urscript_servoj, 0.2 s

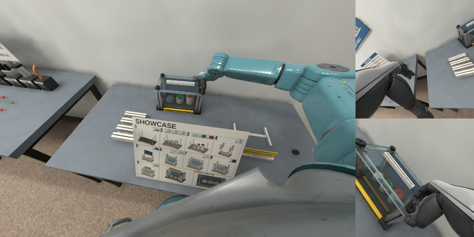R joints 83 55 -87 93 49 -64 64, 586 -333 965, 0 -1 -100, 96 -27 0, 36, tips 15 21 124, 24 72 125, 7 72 125. L joints 67 70 -18 118 77 -105 34, 423 377 1213, 0 0 -100, -100 0 0, 96, tips 15 12 123, 21 -106 124, 4 -106 125. Torso joints 341. Base. Head -20 52. Camera 127 -26 1390, 58 -21 -79, -34 -94 0
servoj([1.4497, 0.9515, -1.5186, 1.6283, 0.8536, -1.1178, 1.1237]) # right
rq_move(158) # right
set_thumb([0.015, 0.021, 0.124]) # right
set_index([0.024, 0.072, 0.125]) # right
set_middle([0.007, 0.072, 0.125]) # right
servoj([1.1706, 1.2203, -0.3140, 2.0644, 1.3496, -1.8336, 0.5941]) # left
rq_move(0) # left
set_thumb([0.015, 0.012, 0.123]) # left
set_index([0.021, -0.106, 0.124]) # left
set_middle([0.004, -0.106, 0.125]) # left
set_torso([0.341])
set_base([0.000, 0.000, 0.0000])
set_head([-0.3467, 0.9064])

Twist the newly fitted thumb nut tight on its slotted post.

servoj([1.4747, 1.0124, -1.5500, 1.5526, 1.1433, -0.8526, 0.5661]) # right
set_thumb([0.015, 0.020, 0.124]) # right
set_middle([0.007, 0.073, 0.125]) # right
servoj([1.1714, 1.2194, -0.3153, 2.0649, 1.3480, -1.8346, 0.5943]) # left
set_base([0.000, 0.000, -0.0001])
